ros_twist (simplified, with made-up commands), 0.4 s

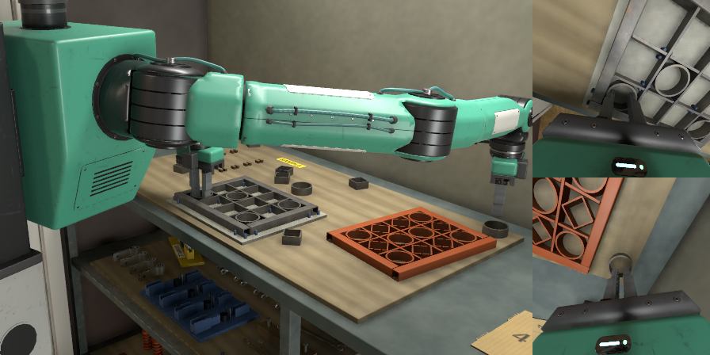R 699 -606 928, -1 0 -100, 97 24 -1, 8. L 453 16 899, 1 1 -100, -2 -100 -1, 24. Base. Camera -596 -895 1422, 78 54 -33, 57 -82 1

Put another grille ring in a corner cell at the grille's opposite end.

right_twist: {linear: {x: -0.003, y: -0.002, z: -0.011}, angular: {x: 0.00, y: 0.00, z: 0.00}}
right_gripper: {position: 0.009}
left_twist: {linear: {x: 0.002, y: 0.000, z: -0.004}, angular: {x: -0.02, y: 0.00, z: 0.00}}
left_gripper: {position: 0.014}
cmd_vel: {linear: {x: 0.000, y: 0.000}, angular: {z: 0.000}}
